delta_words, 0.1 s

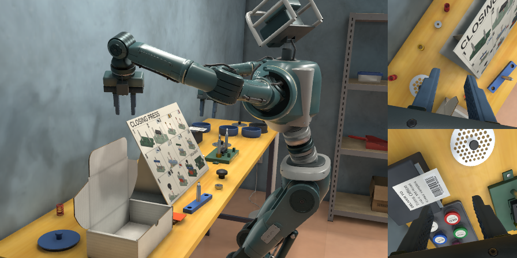R 78 391 2018, -7 99 -13, 87 0 -48, 54. L -198 235 1250, -2 93 38, 100 1 4, 35. Base. Camera 544, 1 22 97, 100 -3 0

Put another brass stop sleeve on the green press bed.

R right 0 L left 14 down 26 near 2 tipnear 1 ccw 2 open 7 B500500500
